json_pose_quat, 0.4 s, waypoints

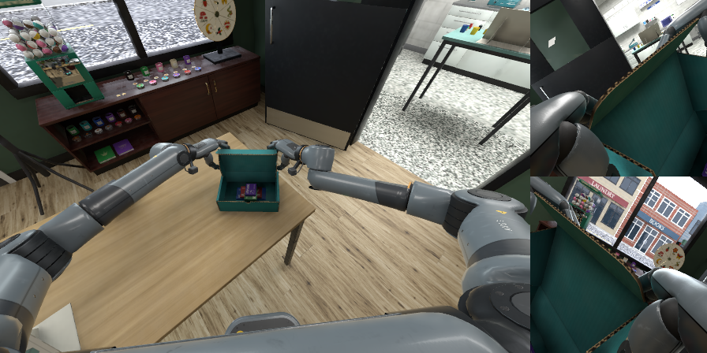R 659 -98 186, 27 31 -91, 83 41 39, 51, tips 16 13 123, 27 81 124, 6 80 124, -16 80 121. L 681 104 186, 19 -37 -91, -70 59 -39, 51, tips 16 -13 123, 27 -81 125, 6 -80 125, -16 -81 121. Base. Head -6 50. Camera 127 -8 736, 63 -6 -77, -10 -100 0
{"right": {"position": [0.659, -0.098, 0.186], "rotation": [0.038, 0.504, 0.837, 0.208], "gripper": 0.051, "thumb": [0.016, 0.013, 0.123], "index": [0.027, 0.081, 0.124], "middle": [0.006, 0.080, 0.124], "ring": [-0.016, 0.080, 0.121]}, "left": {"position": [0.681, 0.104, 0.186], "rotation": [0.014, -0.398, 0.893, -0.212], "gripper": 0.051, "thumb": [0.016, -0.013, 0.123], "index": [0.027, -0.081, 0.125], "middle": [0.006, -0.080, 0.125], "ring": [-0.016, -0.081, 0.121]}, "base": [0.000, 0.000, 0.000], "head": [-0.098, 0.880]}

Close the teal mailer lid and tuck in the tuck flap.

{"right": {"position": [0.624, -0.088, 0.162], "rotation": [0.150, 0.472, 0.828, 0.262], "gripper": 0.050, "thumb": [0.017, 0.014, 0.123], "index": [0.027, 0.080, 0.124]}, "left": {"position": [0.643, 0.103, 0.158], "rotation": [0.116, -0.365, 0.881, -0.277], "gripper": 0.050, "thumb": [0.017, -0.014, 0.124], "index": [0.027, -0.079, 0.125], "middle": [0.006, -0.081, 0.125]}, "base": [0.000, 0.000, -0.001]}
